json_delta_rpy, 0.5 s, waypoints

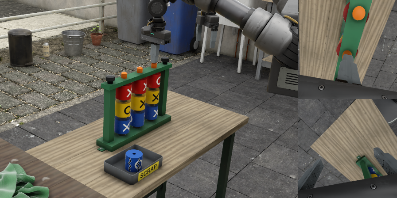R 447 -233 325, 0 0 -100, -70 72 0, 110. L 583 30 290, 0 0 -100, 96 -29 0, 0. Base. Camera 56 1536 783, 31 -87 -38, -93 -36 6

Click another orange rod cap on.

{"right": {"position": {"x": -0.8, "y": 1.0, "z": 1.3}, "rotation": {"roll": 0.2, "pitch": 0.0, "yaw": 0.7}}, "left": {"position": {"x": 22.0, "y": 72.5, "z": 13.5}, "rotation": {"roll": 0.0, "pitch": -0.2, "yaw": -0.5}}, "base": {"forward": -0.1, "left": 0.0, "turn_left": 0.0}}
